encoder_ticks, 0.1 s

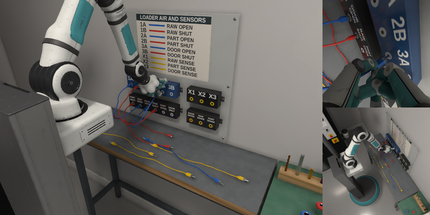R joints -4 31 129 4 -22 70, 618 33 1128, 67 2 -74, 26 -94 21, 14, tips 0 -8 146, -14 4 120, 15 22 108, -7 7 148, 20 7 92. Torso joints 933. Base. Camera -322 -642 1646, 73 51 -46, 56 -83 -4
2002,2399,3518,2096,1796,2841,14,0,-8,146,-14,4,120,15,22,108,-7,7,148,20,7,92,933,0,0,2048

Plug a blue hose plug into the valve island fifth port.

2002,2401,3514,2097,1797,2841,0,0,0,141,-15,5,118,16,22,108,-1,-8,138,20,7,93,933,0,0,2048
